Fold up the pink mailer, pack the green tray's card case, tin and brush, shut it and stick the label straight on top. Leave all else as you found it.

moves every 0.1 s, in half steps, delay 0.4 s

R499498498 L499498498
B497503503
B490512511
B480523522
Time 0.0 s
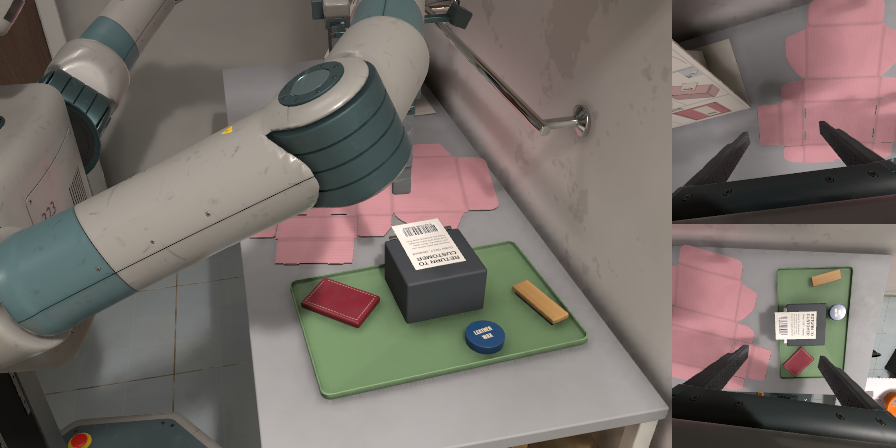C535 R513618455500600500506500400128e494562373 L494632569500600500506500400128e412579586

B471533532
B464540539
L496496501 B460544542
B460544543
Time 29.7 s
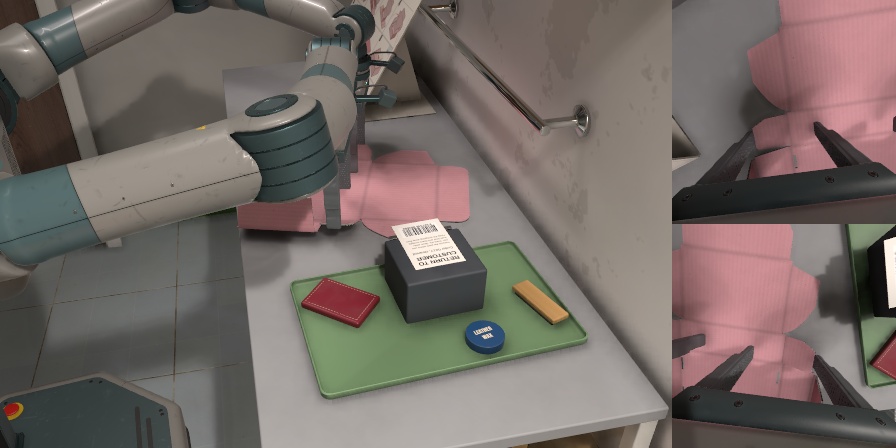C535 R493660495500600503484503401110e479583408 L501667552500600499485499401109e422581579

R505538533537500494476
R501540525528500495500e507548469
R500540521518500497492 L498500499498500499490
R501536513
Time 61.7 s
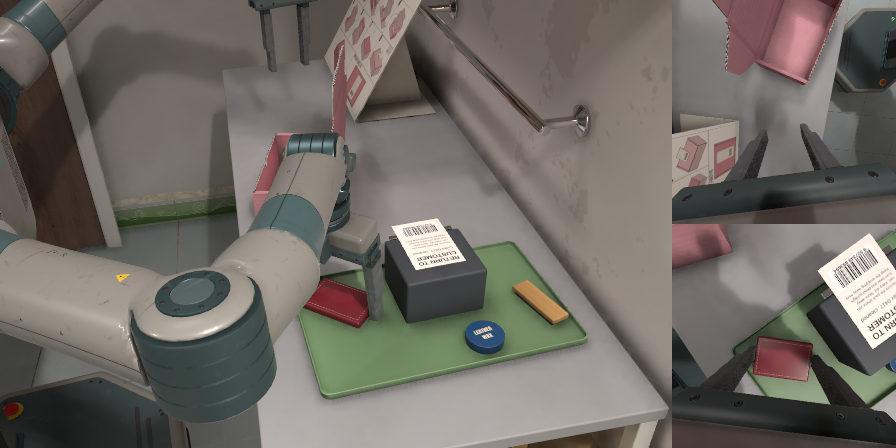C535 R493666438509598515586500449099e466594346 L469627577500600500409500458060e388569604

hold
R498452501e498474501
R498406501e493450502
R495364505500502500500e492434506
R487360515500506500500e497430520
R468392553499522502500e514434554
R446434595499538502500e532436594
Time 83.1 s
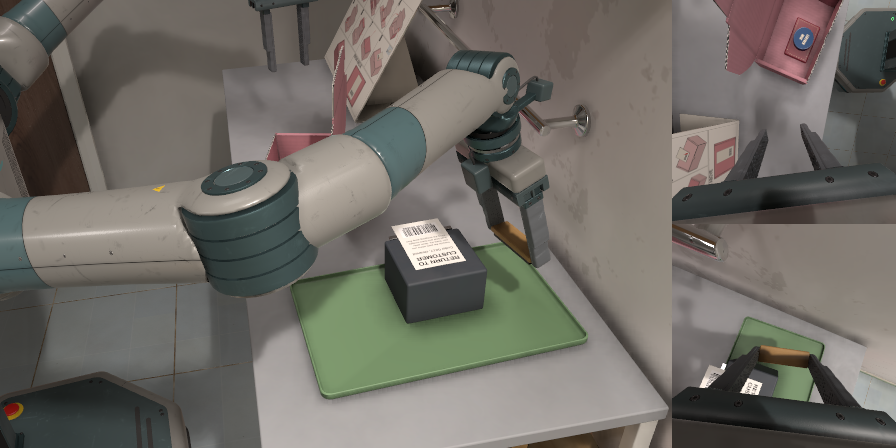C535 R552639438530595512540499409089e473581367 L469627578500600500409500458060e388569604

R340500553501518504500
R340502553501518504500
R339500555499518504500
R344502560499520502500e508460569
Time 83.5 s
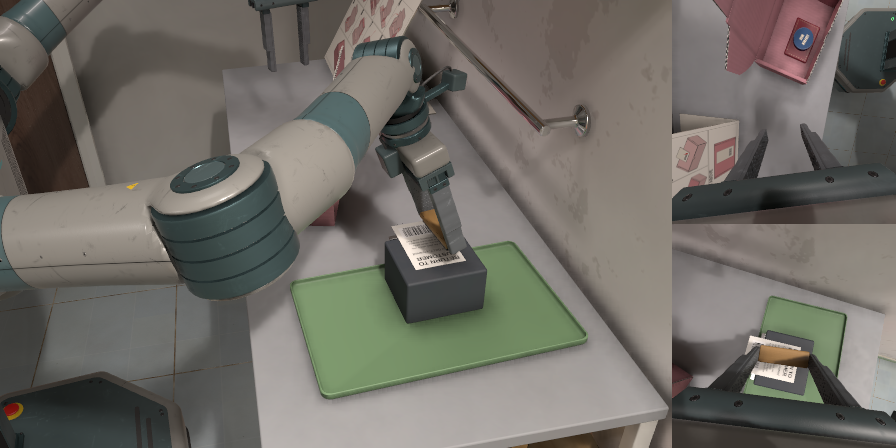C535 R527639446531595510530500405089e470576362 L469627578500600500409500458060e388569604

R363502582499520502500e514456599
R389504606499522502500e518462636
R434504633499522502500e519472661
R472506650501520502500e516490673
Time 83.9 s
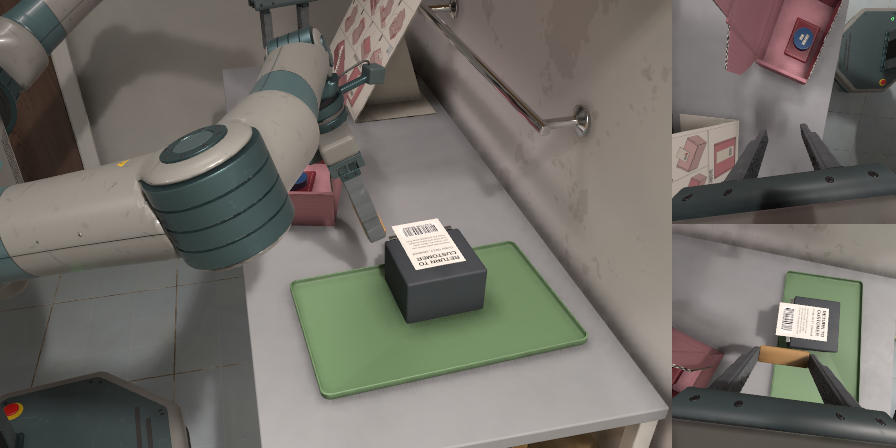C535 R504639454531595507522500402089e469570366 L469627578500600500409500458060e388569604

R503508659502518501500e510504673
R517508661502518501500e500512670
R524508660502518499500
R525512655502518499500
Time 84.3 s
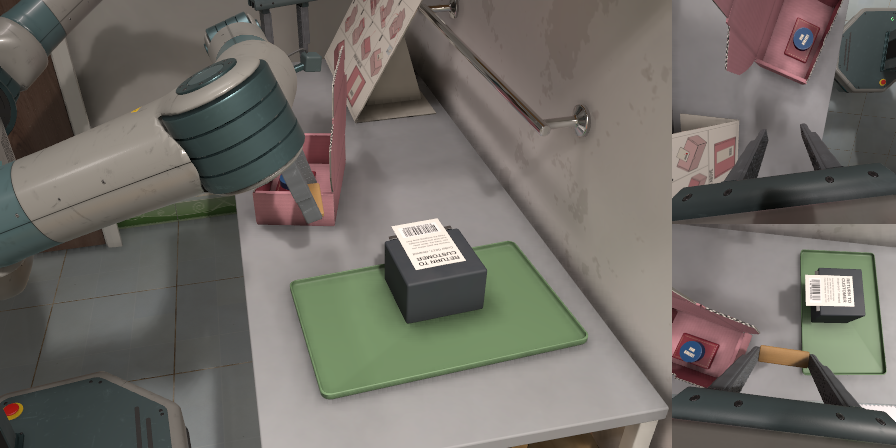C535 R482639470532595502508499400089e471563386 L469627578500600500409500458060e388569604

R519536624503514497500
R515566587
R508594546503504497500
R505604518
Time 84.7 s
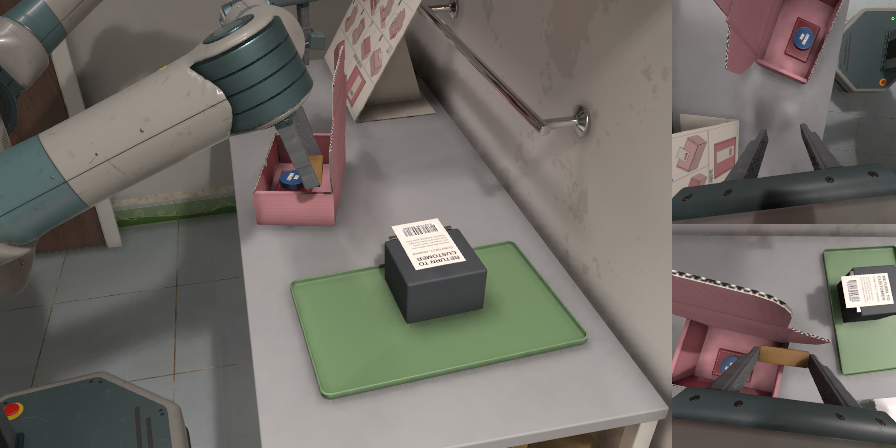C535 R483641497530595498497499400089e472564414 L469627578500600500409500458060e388569604

R501596502
R501578498
R499548498
hold
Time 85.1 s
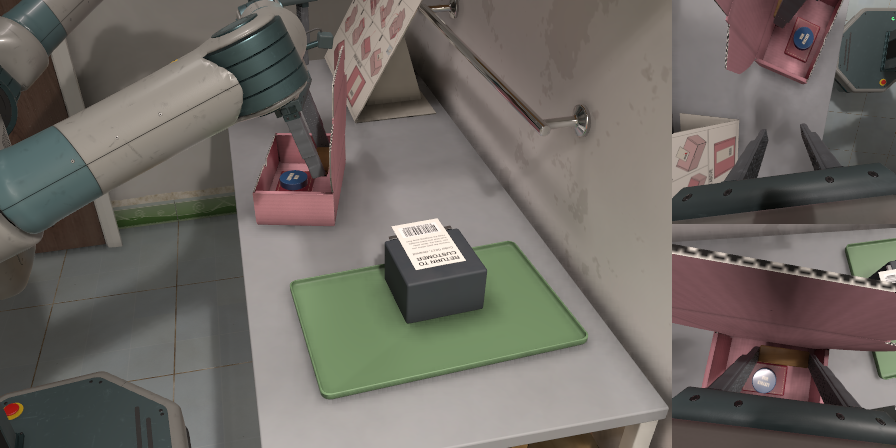C535 R486650514531595496490499400089e470571433 L469627578500600500409500458060e388569604

R499506498
hold
hold
hold
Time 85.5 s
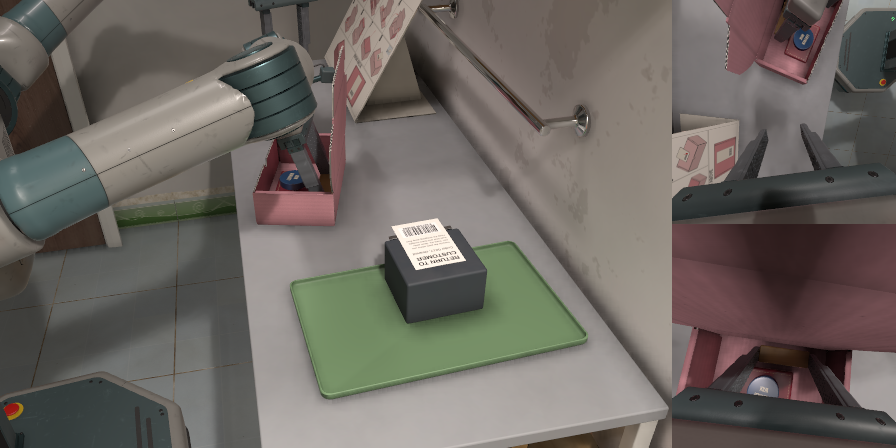C535 R486664515531595497490500401089e472579435 L469627578500600500409500458060e388569604

hold
hold
R501498496
hold
hold
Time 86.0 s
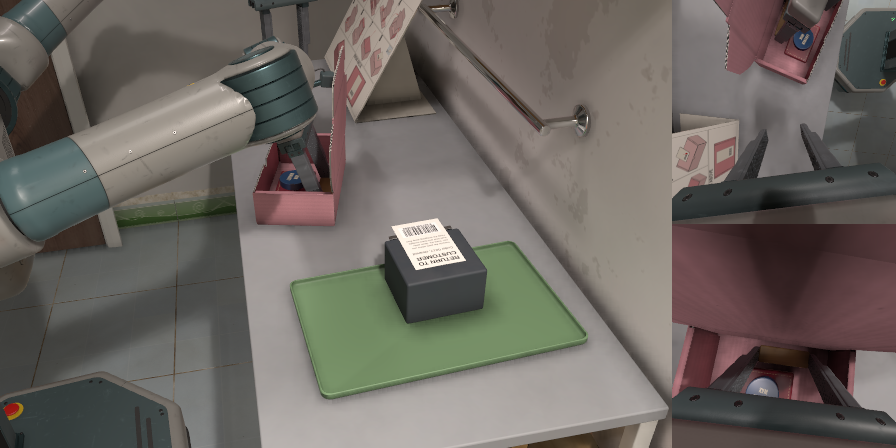C535 R486665515531595497490500401089e472580435 L469627578500600500409500458060e388569604

hold
R499496498
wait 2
R499498498500500500510 L533462486500518500500
R499490498500500500509 L568428473500534500500
R499452498 L598398461500550500500
R499406496e486446490 L606392457502554501500
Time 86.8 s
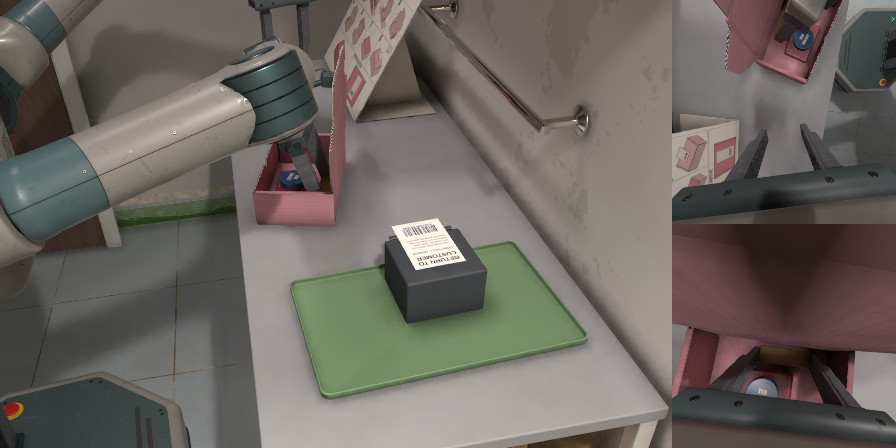C535 R486665515531595497490500401089e473580434 L469627578500600500409500458060e388569604

R497370489501500502500e484428477 L604390456502554499500
R490358476505496505500 L599394449501552498500
R481370441511492511500 L588410423501542498500
R473388405520486518504 L575432394501532498500e587472367
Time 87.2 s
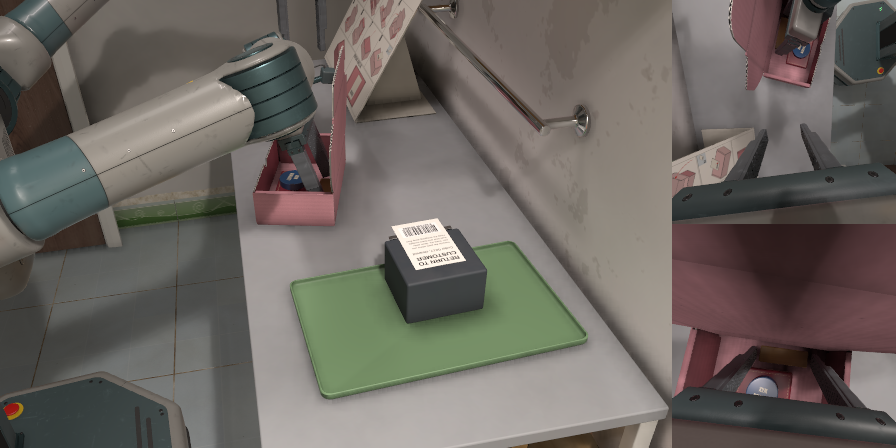C535 R487661515531595497490500401098e472579434 L480616574499600499403499476060e397566597

R467404374525484522500 L558458367e569478380
R464410363528482525500 L542474352503510497500e551480398
R460414360528482527500 L529488346
R460414360528482527503 L520496346
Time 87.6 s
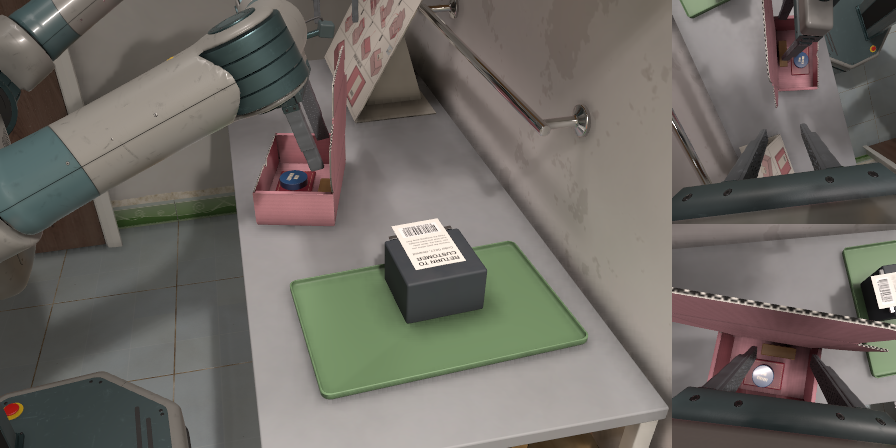C535 R485640510528596501493504400098e470567427 L496600565499600498400499503060e414559577

R460414360527482528500 L508506344
R461418366526482526500e468534327 L498516352e526498439
R471440405517486519500 L492514394e516500459
R481466449509492511500
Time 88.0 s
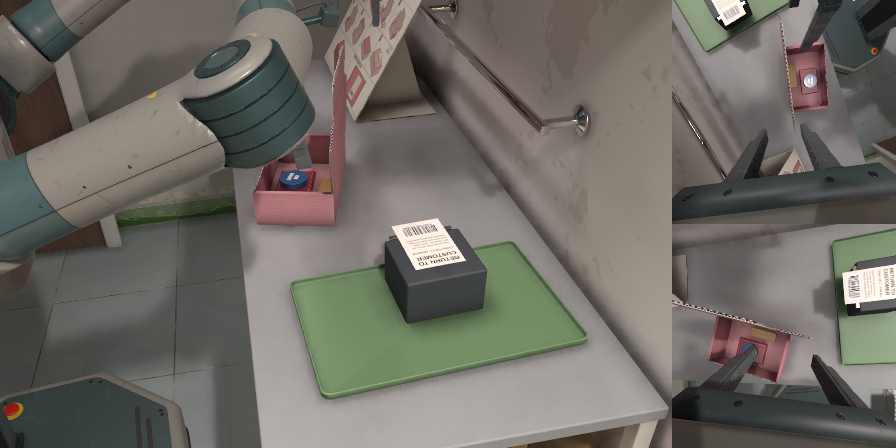C535 R479625488514597519501519402105e473564394 L503595541500600500400500510060e423555559

R492488485
hold
hold
hold
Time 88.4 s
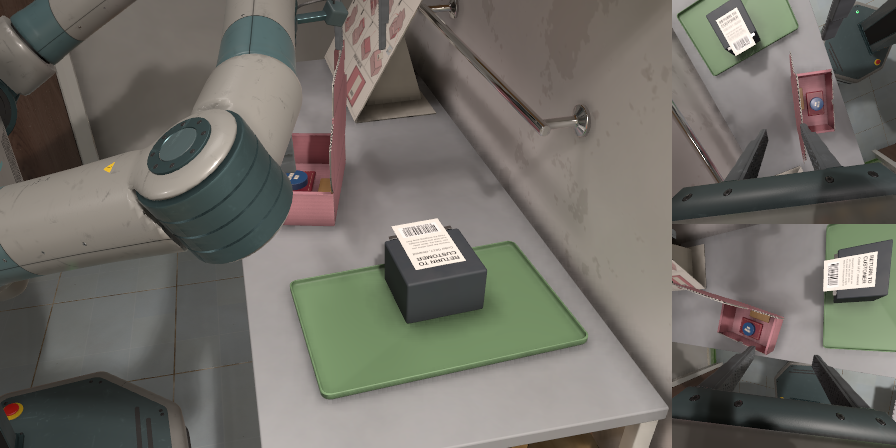C535 R474612468500594533507533406105e468568365 L504597518500600501400500510060e428554549

hold
hold
R495500503 L495498503
hold
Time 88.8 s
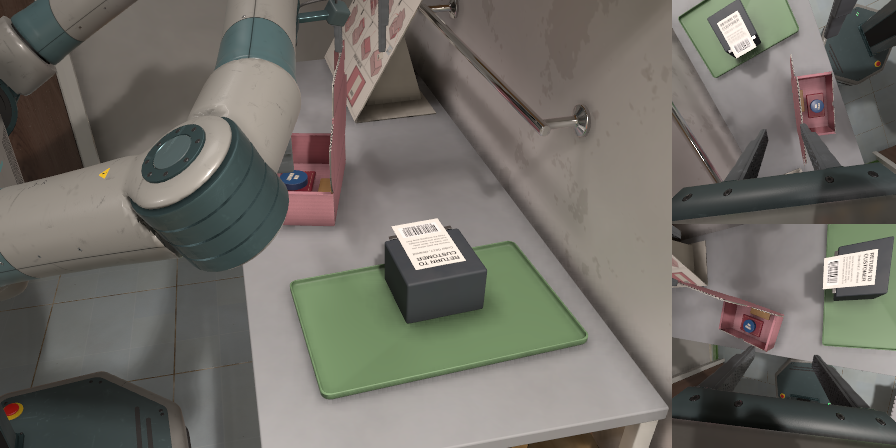C535 R474612467498594533507534406105e468569363 L504598518500600500400500510060e428555549

hold
R498498501 L496498501
hold
hold
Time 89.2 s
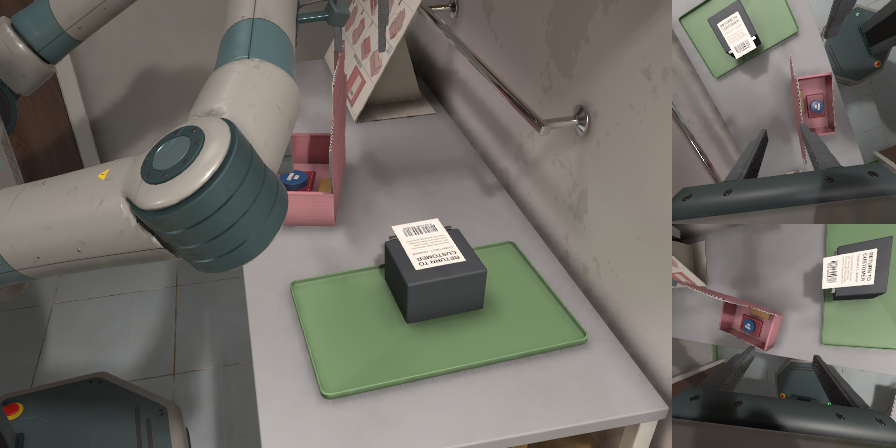C535 R473612467498594533507533406105e468569363 L504598518500600500400500510060e428554548

L496520501
L494536500500498500500
L496540501
L493528502
L481514501
L466510503
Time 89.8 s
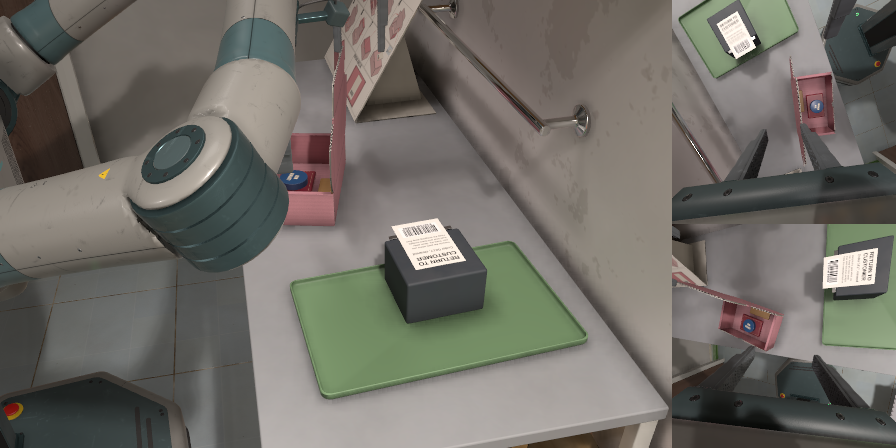C535 R473612467498594533507533406105e468569363 L504598518500600500400500510060e428555549

L457514505
L453520504e476500547
L451526503e476500549
L451532503
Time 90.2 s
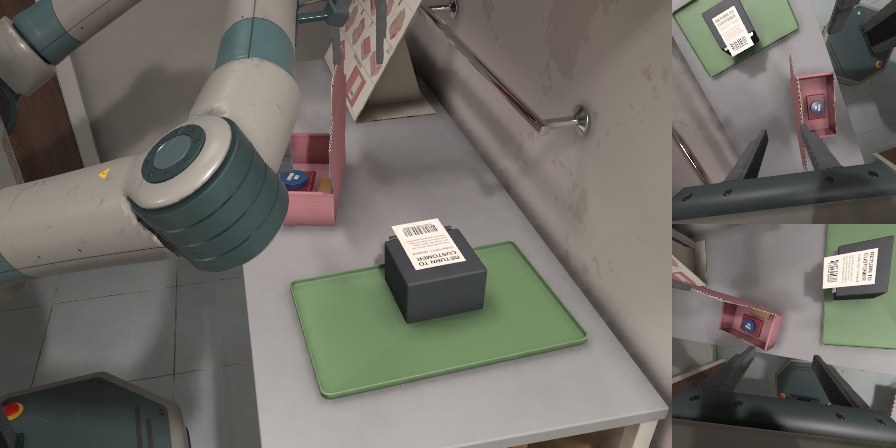C535 R473612467498594533507533406105e468569363 L503603518500600500400500509060e427557553

L451542503
L453552504
L462562502
L470568502
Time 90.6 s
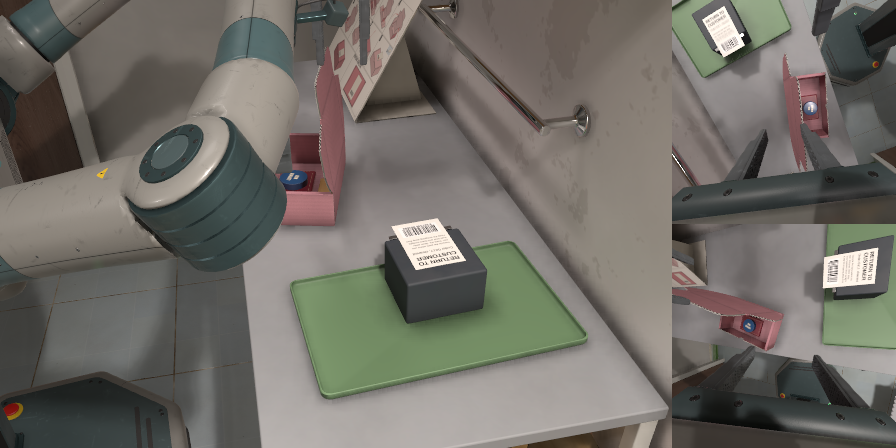C535 R473612467498594533507533406105e468569363 L496603519500600500400500509060e423555560

L479564500
L485556500e497522524
L499552498e506522510
L513548497
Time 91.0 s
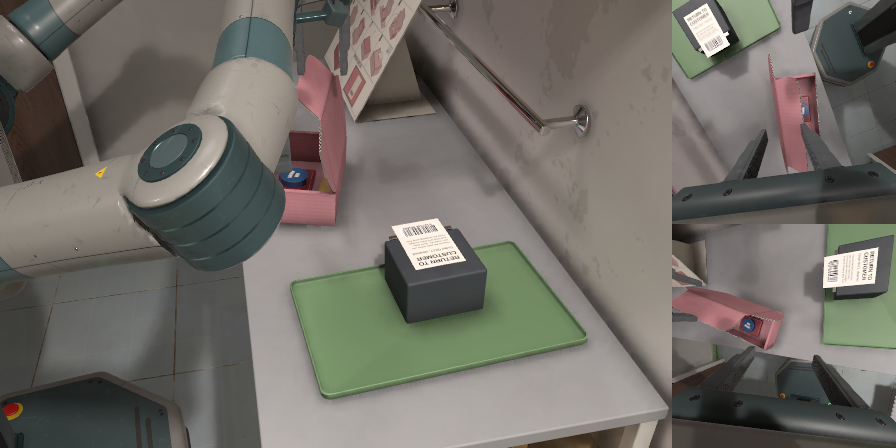C535 R473612467498594533507533406105e468569363 L487609520499600500400499509061e420557567

L524544496
L528536497
L521522498
L513512497501500498489
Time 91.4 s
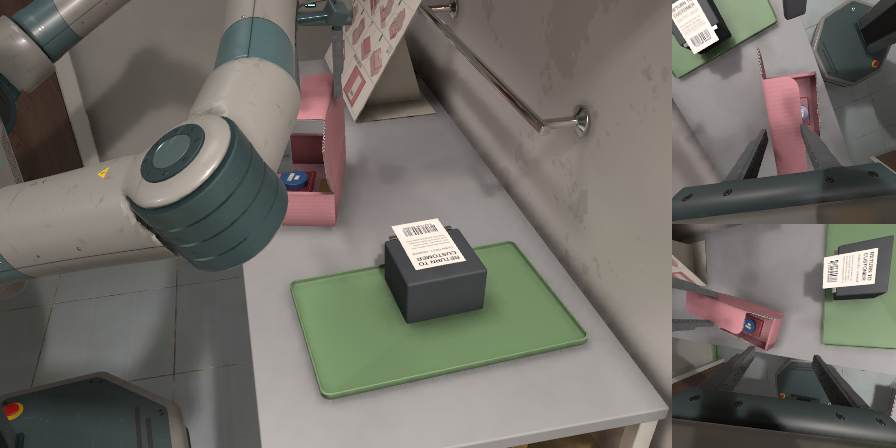C535 R473612467498594533507533406105e468569363 L485619520500600500400500509060e419560572

L509504498
L509500498501500498464
L506500500
hold
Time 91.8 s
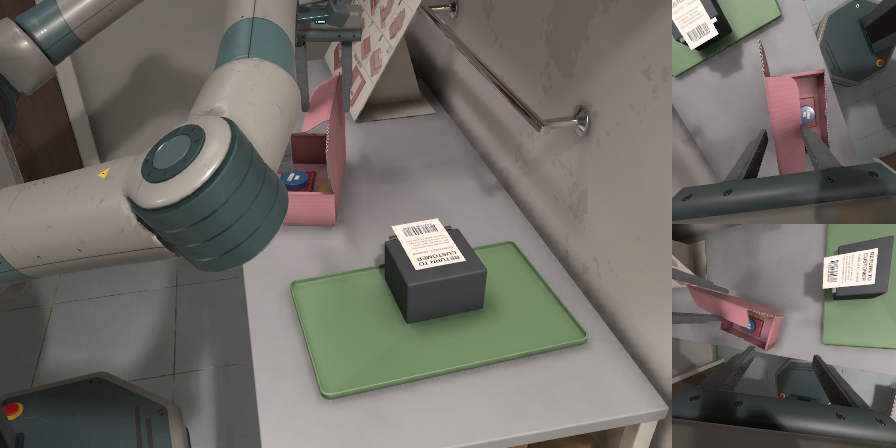C535 R473612467498594533507533406105e468569363 L489625519499600500400499509060e421564571

hold
L498498501500500500490
L491490502500500500490
R499498504 L485476502500500500511
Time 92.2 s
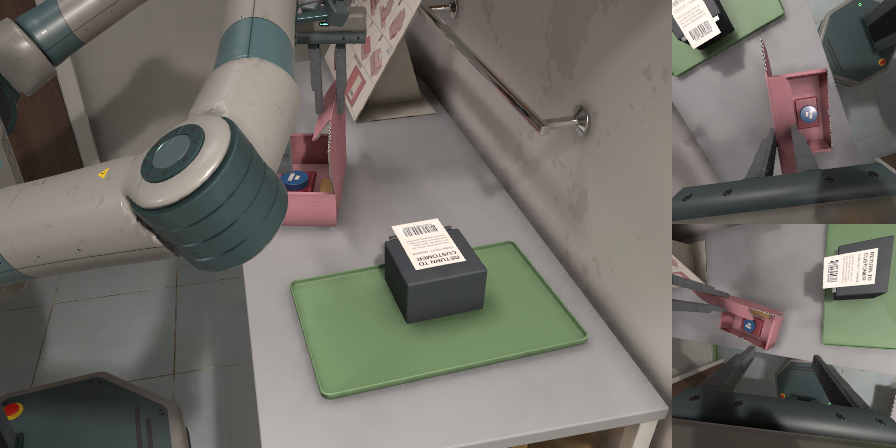C535 R473612467498594533507533406105e468569363 L490625519500600500400500509026e422564570

R509494519 L477452502
R519492536500498500500 L476428504498498499538e484466498
R528490549 L490410507497488503500e488460482
R532490555 L504406516496472507519e498462470
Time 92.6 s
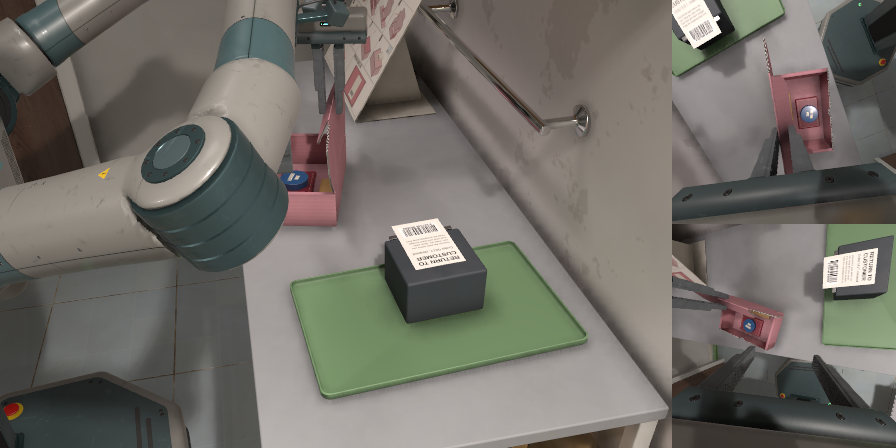C535 R473612467498594533507533406105e468569363 L491625519500600500400500509018e422564570

R534490555 L514428523493454510500e507478469
R534490555501498498500 L518458532492438514508e510494478
R534490555 L516484538489428516500e514508487
R534490557 L516494540489424518504e512514493
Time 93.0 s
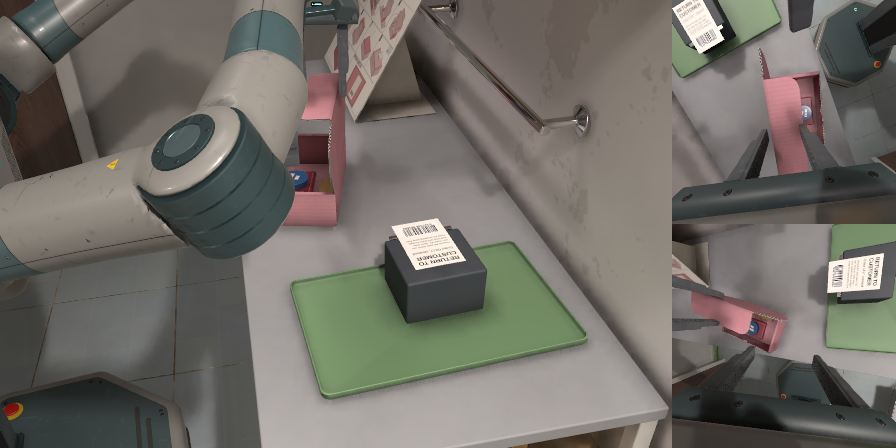C535 R476611472497594533508533406105e469569368 L488616520500600499400500507057e419559570

R534490555 L516498540489422518500e511516497
R534488555500498500500 L516498540489422518504e511518499
R532488555 L516498540489422518500e510518501
R532492555 L516500540489422516505
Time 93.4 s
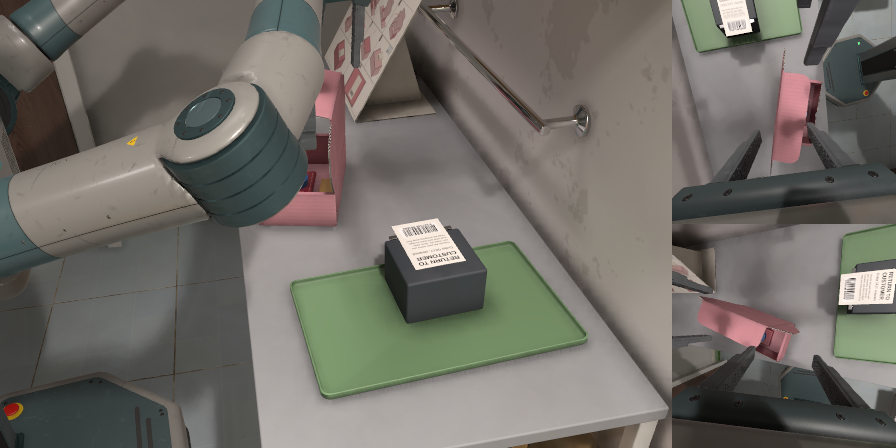C535 R482610481497594533509533406105e472567377 L490606524493600494403492477084e420556566

R530506550 L516502540489422518500
R526522541 L514510539489424516508
R516542525501500498500 L513538535492436514500
R507550512 L509564526493450510500e500536531
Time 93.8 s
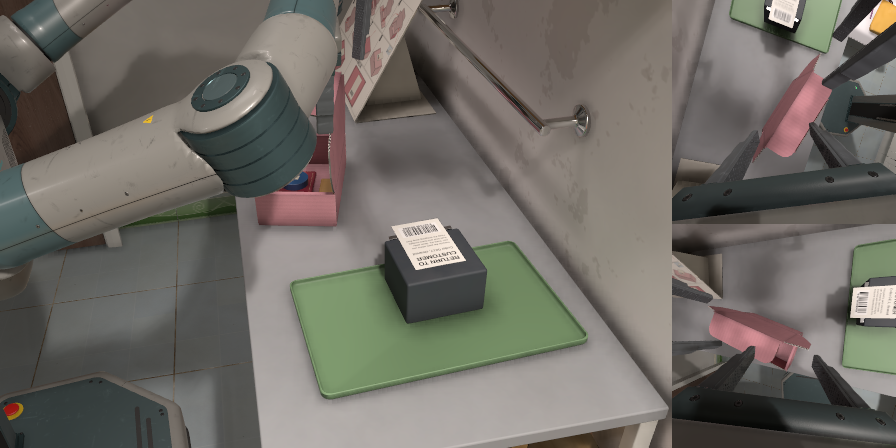C535 R488608490496594533509533406105e473567388 L493606531488598482424480438092e421559567

R501540504 L504558514496470507500
L500534506
hold
R497500497 L496500499500498500500
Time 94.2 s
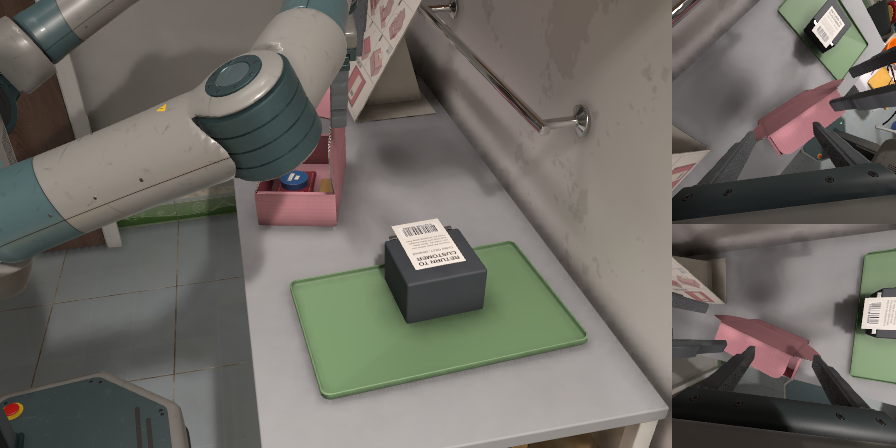C535 R492610497496594533509533406105e475568395 L496607537489595472455470416105e421562570

hold
hold
hold
L499498498
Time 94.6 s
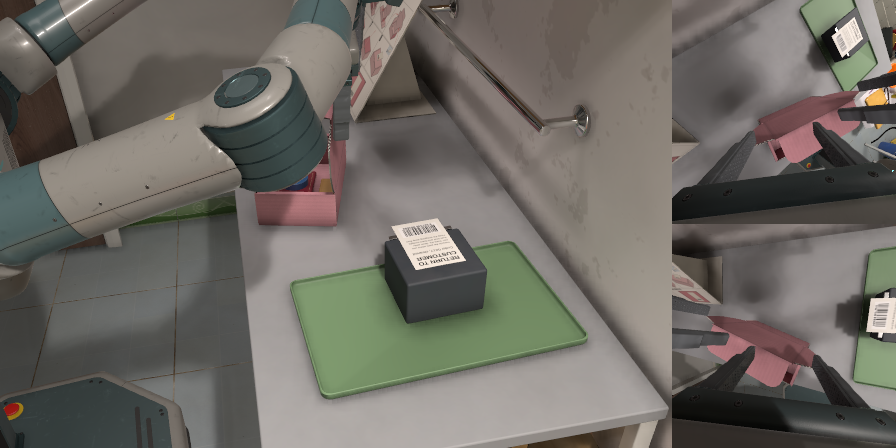C535 R493616498497594533510533406105e476571395 L497616540490594468472467410105e420565574

hold
L501498496
hold
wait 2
R498498499
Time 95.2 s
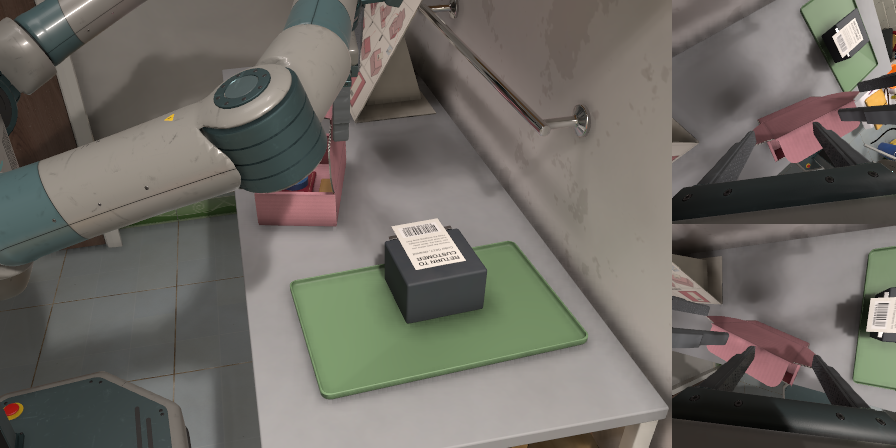C535 R493616498497594533510533406105e476571395 L497616540490594468473467410105e420565574

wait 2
R502520499498500499500 L500520500502498499500
R504540499496500499500 L500540500505496497500
R502542499494504498500 L500542500507492498500
R498526499492510498500 L496526501507488498500
R486510498494526498500 L485508502504474499500
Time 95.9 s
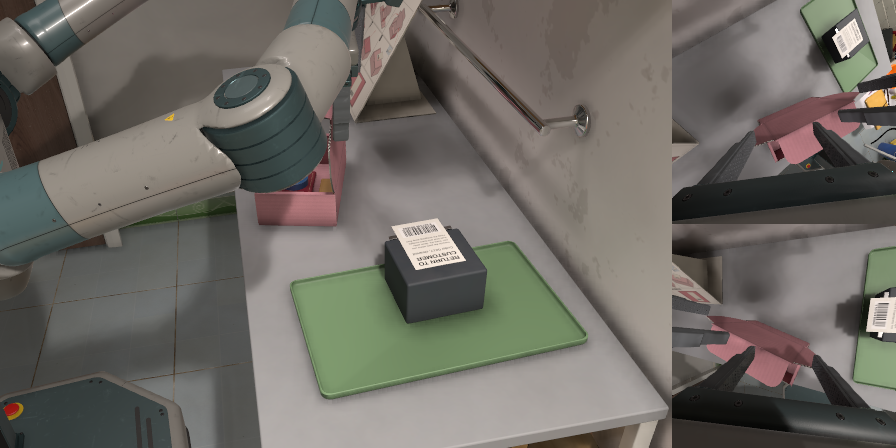C535 R493616498497594533510533406105e476571395 L498616539490594468473467410105e420565573

R477508500498540499500e492478498 L477508502502460501500
R474510505502548501500e491476489 L473508499498452501500
R473510509504550501497 L471510494494450500497
R473512513508546500500 L470510489489452501500e449492548
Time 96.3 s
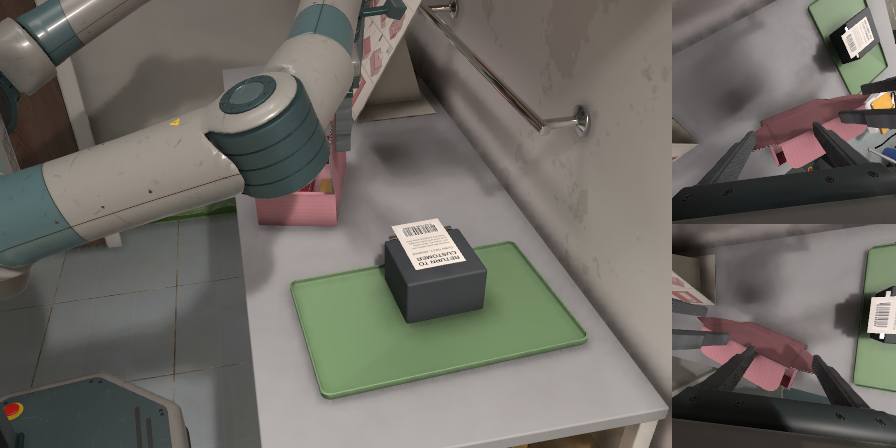C535 R494621498497595531509531405105e476573396 L498621539492595470475469408105e419567575

R476512518513542499490 L471510486485458500491
R482510520516534496500 L478510481484466500500
R486510521518526495480 L482510484482476499491
R476512518521506493500 L473514486478494498500
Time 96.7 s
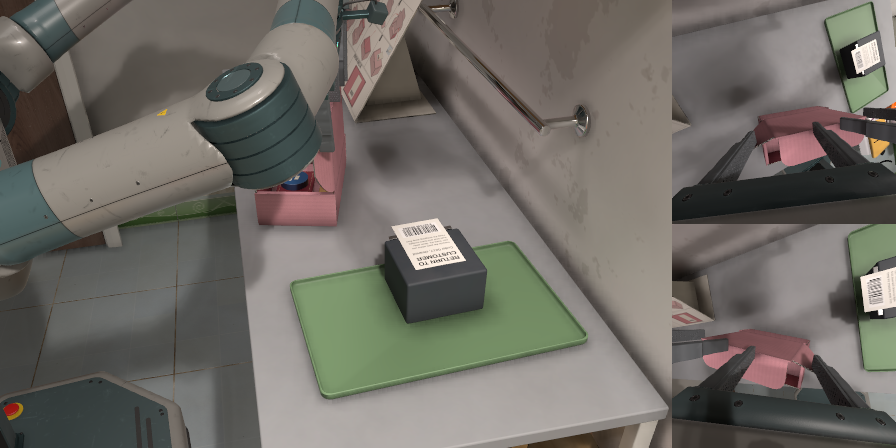C535 R490621498506595532487532406104e475569393 L494621540500595468498468405103e412565583

R459518511522488494480 L458520494475512499494
R445530505524470494500 L445530497473530499500
R437540503522458496500 L439540502475542499500
R436550505519450497500e516572459 L437548501479548500500e495560526
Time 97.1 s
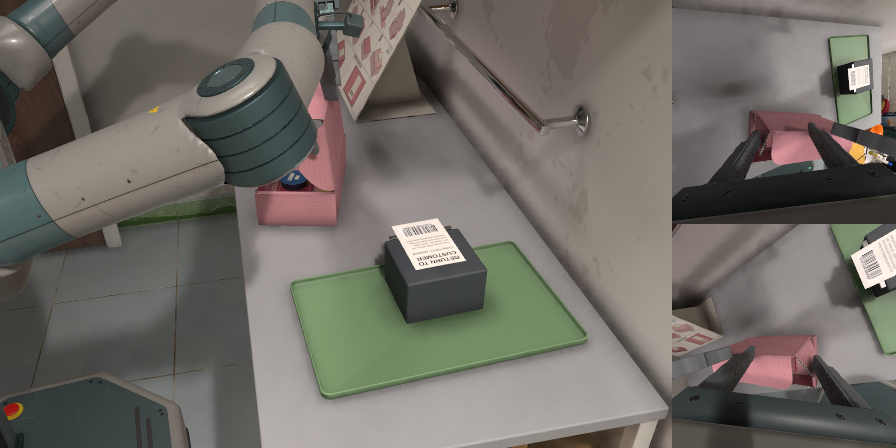C535 R487622501515591538469541414100e474567391 L490622537508591460516459410086e404565591

R439556504515446498500 L437556501483548501500
R446558508508446500500 L436566492485526502500
R455552506504450501500 L433570487485502502513
R469526500502464501500 L447554487489490501500
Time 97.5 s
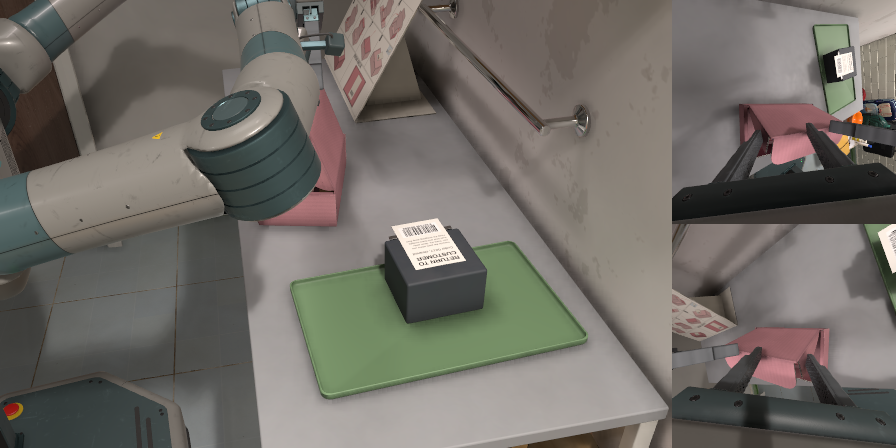C535 R479625504513584553481554418081e475574383 L482625537503584446505446416081e399574598

R476496491498482499500 L468528495494492500514
R466474497484500491500
R446468508466514482506 L497502497500500500497
R431470522449524475500e472352646
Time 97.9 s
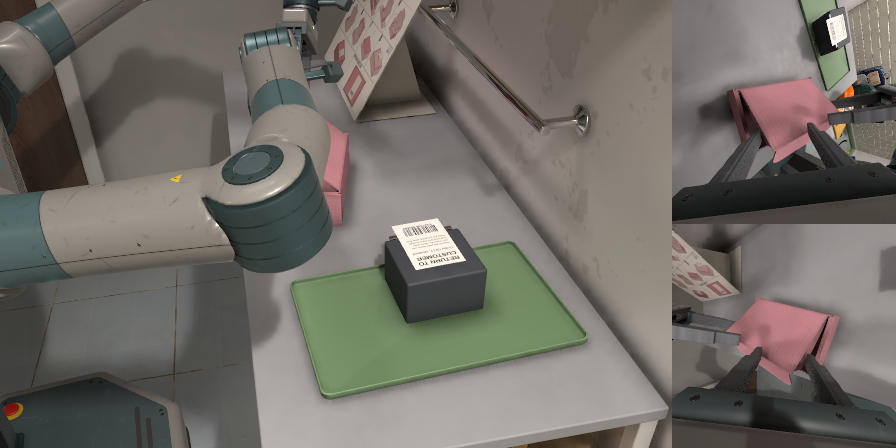C535 R471634504499581559503559419080e477585380 L474634537492580440490440421085e396582603

R428480528442528471512e454346678 L498502499500500500500
R437510526440530471500e444372694
R448540521440530469529e436408700
R457566519442528469500e432448705
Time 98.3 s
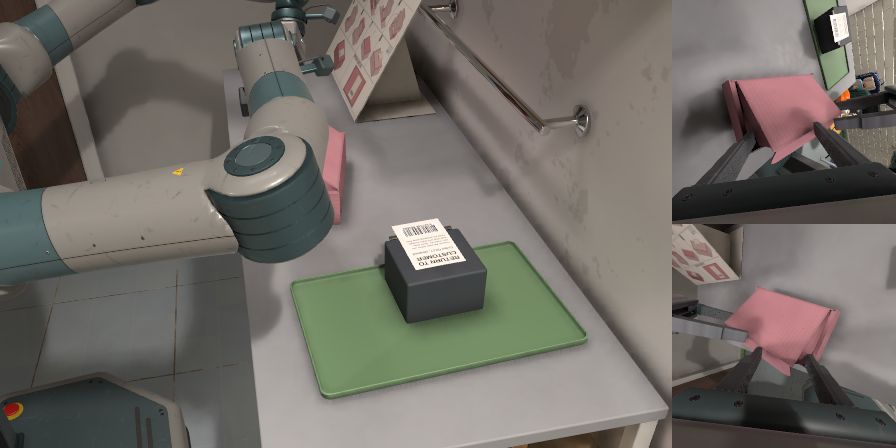C535 R465633504496585552511552415086e477580384 L469639536495578437493437423107e392585607

R464572519445526472500e429476694
R473554513462518479500
hold
hold
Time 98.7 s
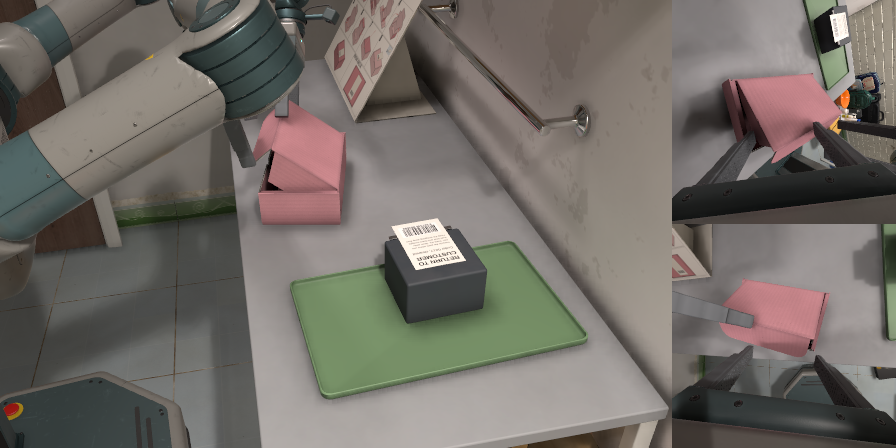C535 R454634508517596520502520402126e469557415 L469639536495577437493437423106e392585607

L499498496
hold
hold
L498500499500500500503
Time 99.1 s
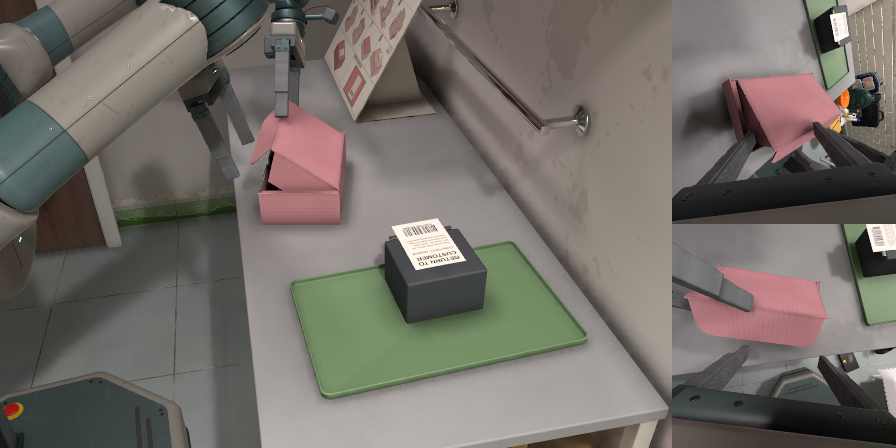C535 R450643511530595494492496400127e459554440 L469639537495577437493436423106e392585607

R501502498 L498502499500498500500
R507510496499496502500 L497508497500496500497
R514512494 L497516497
R518508495 L499526498e502506501
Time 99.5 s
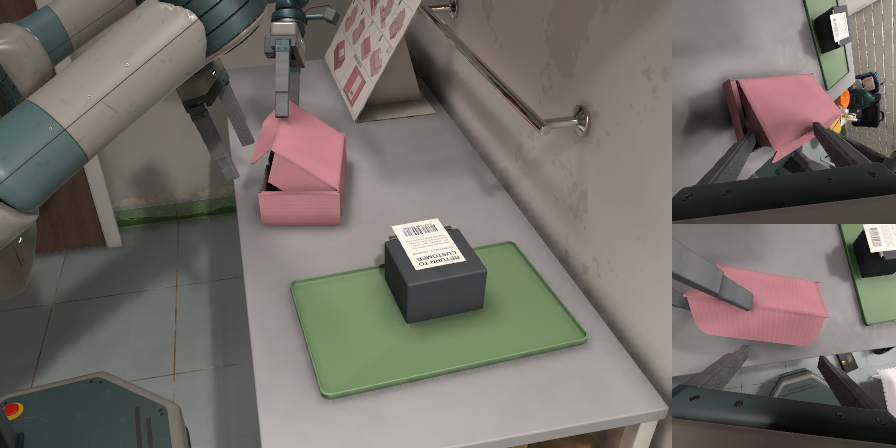C535 R449644511531595493491495401127e459554441 L469639536495577437494437423106e392585607

R526508495 L501526498502498501500
R537512496
R547518495
R555516495 L501520498501498502503
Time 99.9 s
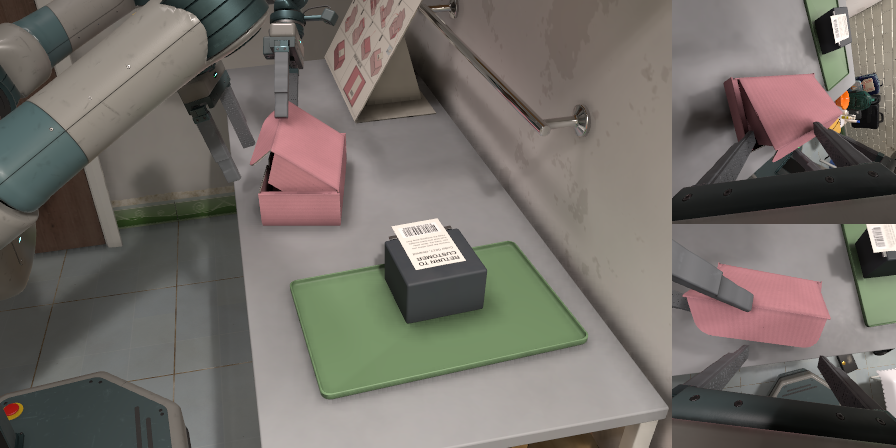C535 R450645511531595493493495400127e460555440 L469640536496577437494436423107e391586607

R549514497
R532518498 L499522498506500500500
R515518498 L498528493517500499500
R504514499 L497534489532500498500
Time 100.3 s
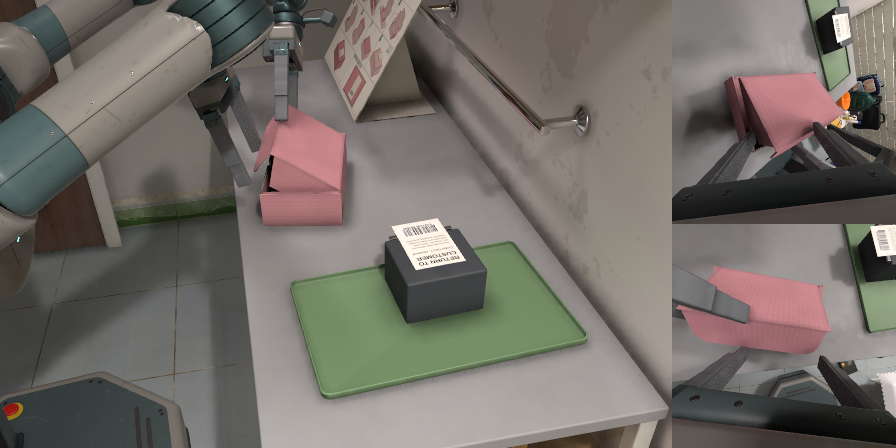C535 R454647510530595493493495400127e462558439 L468641536496577437494437423106e391585607

L498540485544500500500
L498544485550500499500
R496502499 L499538487548500499500
R484490500 L498526491542500499500e533444457
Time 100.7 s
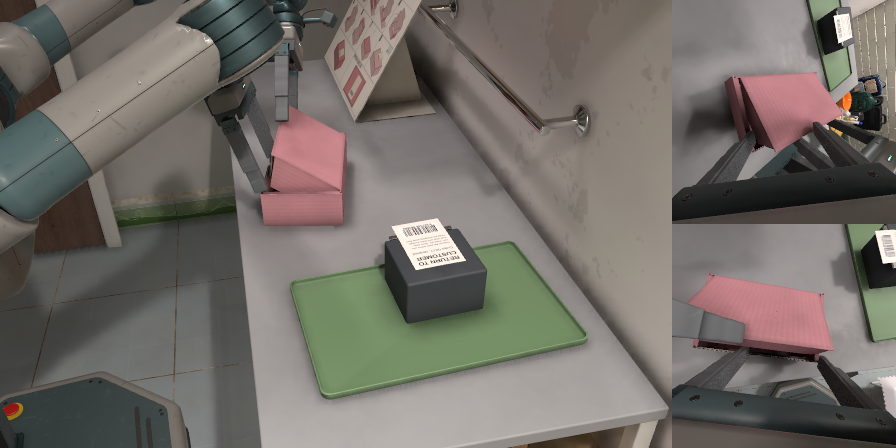C535 R461650510530595493493495400126e464560437 L469641536497579438495438421106e391585607

R467480483 L498520493540500499500
R452472449 L499516498544500498500
R448462413 L498516499547500496500
R449456386e499448416 L499518498549500495500
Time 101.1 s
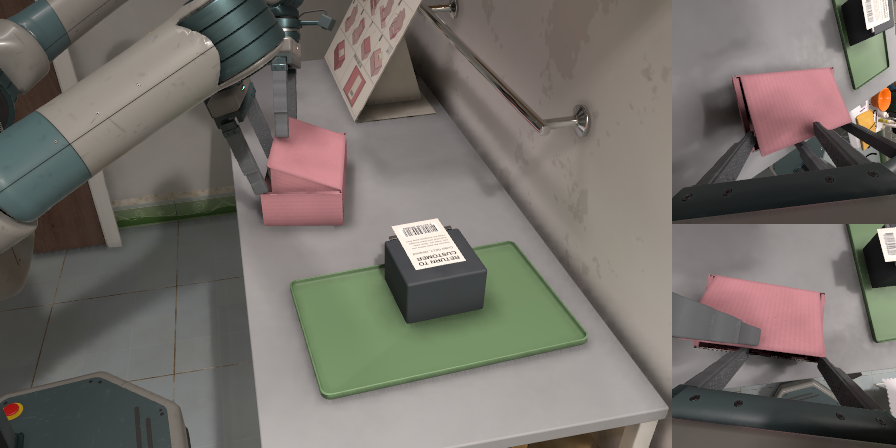C535 R461650510530595495494497400126e465561436 L469645534498592460494460408107e396576602

R459452372 L499516498547500496500
R470458363 L500514500540500497500
R500468382502518492500 L500514500530500498500
R540478418508548479500 L500516500
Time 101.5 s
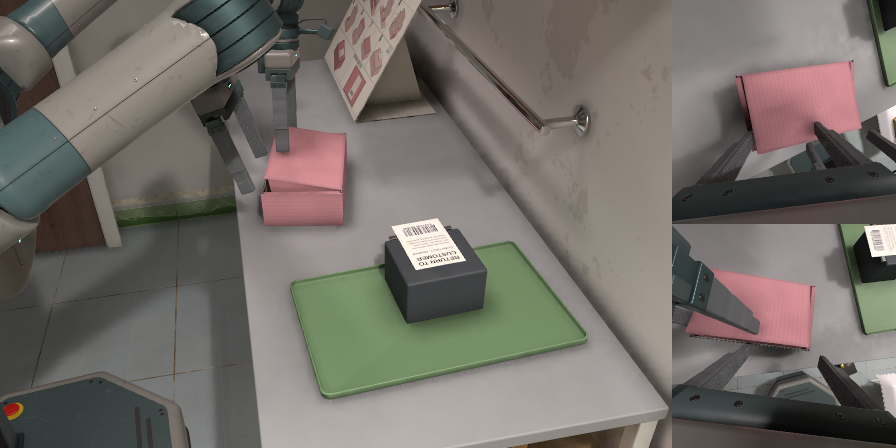C535 R455647504531595493493495400127e463556433 L469648534498599483494483402109e401566594

R573484454513576468495e480468490 L500514500509500498500
R592488474517594461500e476470520
R601488481520600458484e475476537 L499498502
R603490481521600456500e481486545 L499468502
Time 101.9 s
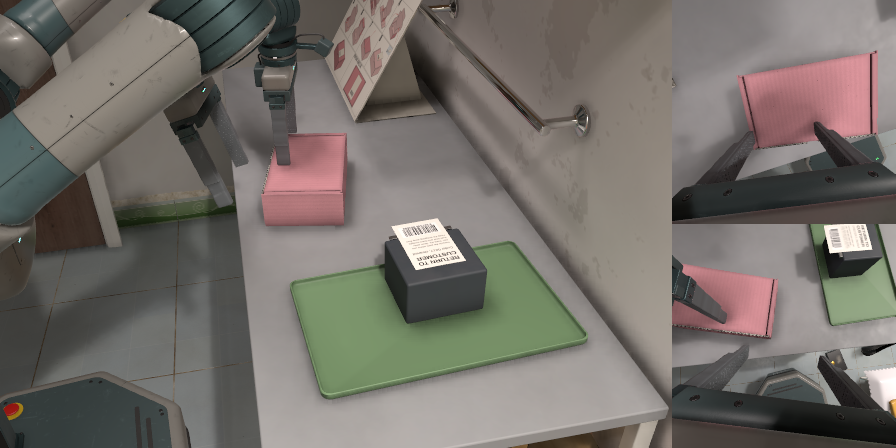C535 R450640483532595494491496400127e463548415 L468651534500600507494506400109e408559584

R603488479519600453490e484494550 L513446514502500501500
R599486480519600453500e489502555 L535438537498500499500
R597486479519600453489e493510556 L558450560494500500486
R599488480519600453500e499518556 L574468577489500501500
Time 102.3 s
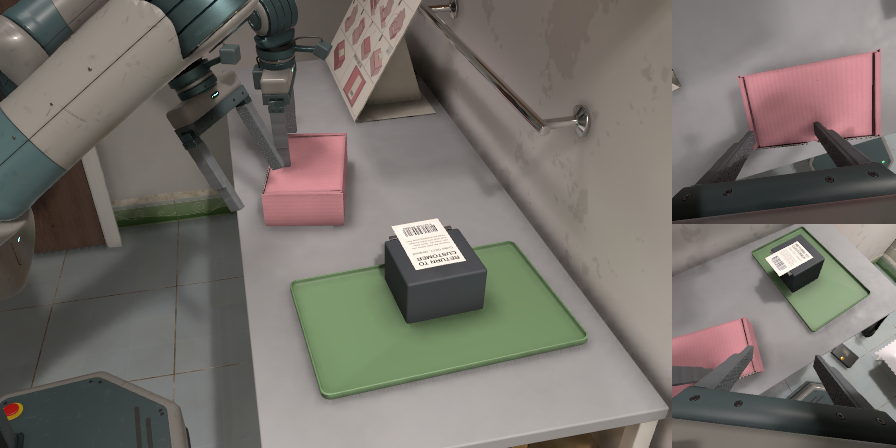C535 R463638477544588483447511416111e460543416 L469651534501600508494508401109e408559583

R601490481519598455489e503526555 L583480583489500501464
R601490481521598454500 L584482586487500501500
R599488480521598454490 L567486571492500500472
R600488478519600453500 L542490543
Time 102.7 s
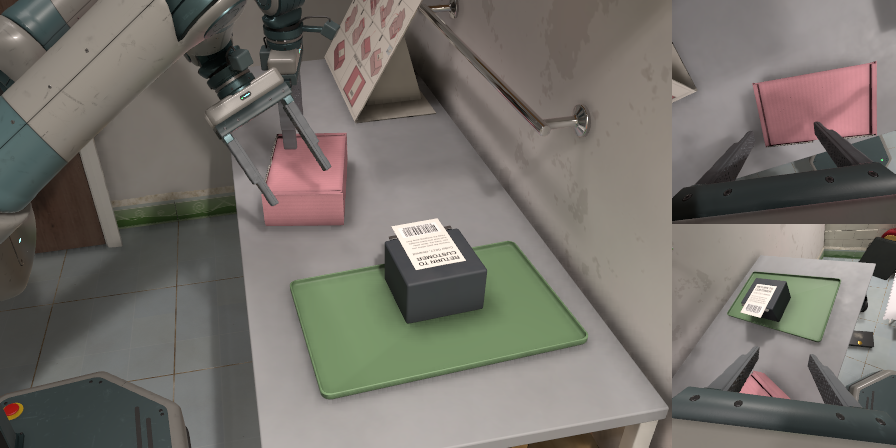C535 R480636474550579465416536460090e458543424 L473642539501600507494507400104e406557584

R600488478519600455489 L518494517499500498486
R600488478519600455500 L505496504501500498500
R594504476518592457478
R583534471517578463500
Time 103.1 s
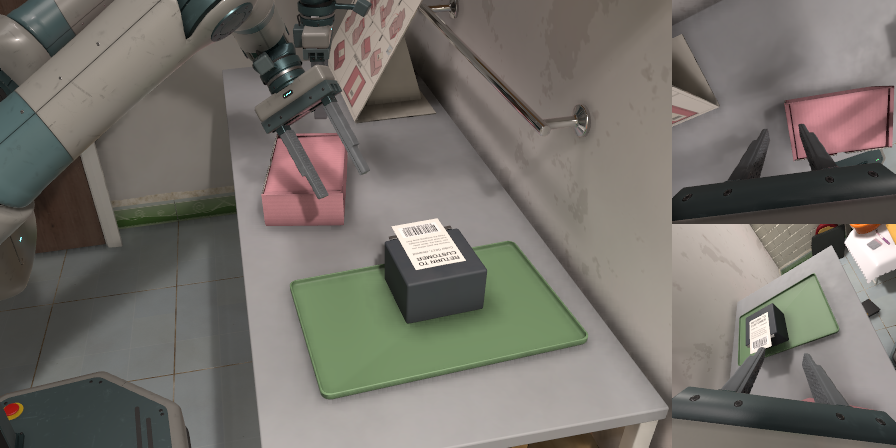C535 R497634471543572446420559514069e458547432 L487639553499600500494500400041e409563585

R561548474512556472500
R535538481507532483500
R513518489
hold
